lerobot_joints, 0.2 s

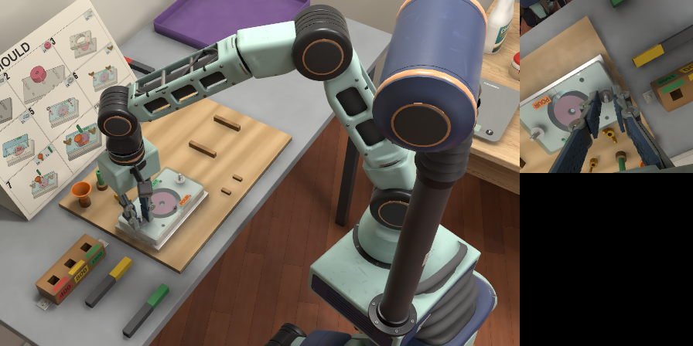R joints -29 24 18 94 -8 63 51, 394 343 75, 0 0 -100, 3 100 0, 20. Torso joints 235. Base. Camera -338 754 1124, 46 -47 -75, -71 -71 1
{"j1.pos": -29.4, "j2.pos": 24.3, "j3.pos": 18.2, "j4.pos": 94.2, "j5.pos": -8.2, "j6.pos": 63.0, "j7.pos": 51.5, "grip.pos": 14, "t1.pos": 235.0, "forward.pos": 0.0, "left.pos": 0.0, "turn_left.pos": 0.0}

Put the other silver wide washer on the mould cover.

{"j1.pos": -29.4, "j2.pos": 24.3, "j3.pos": 18.2, "j4.pos": 94.2, "j5.pos": -8.2, "j6.pos": 63.0, "j7.pos": 51.5, "grip.pos": 6, "t1.pos": 235.0, "forward.pos": 0.0, "left.pos": 0.0, "turn_left.pos": 0.0}
